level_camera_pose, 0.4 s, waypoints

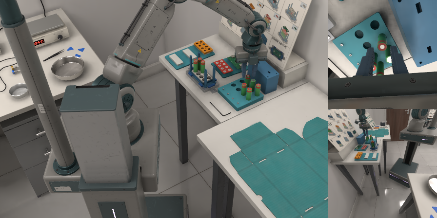R 267 1011 1195, 0 100 0, 100 0 8, 28. Base. Camera 1899, -4 70 71, 100 6 0
R567753549500600500600500508028 B500500500

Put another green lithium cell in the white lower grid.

R567757549500600499600500507028
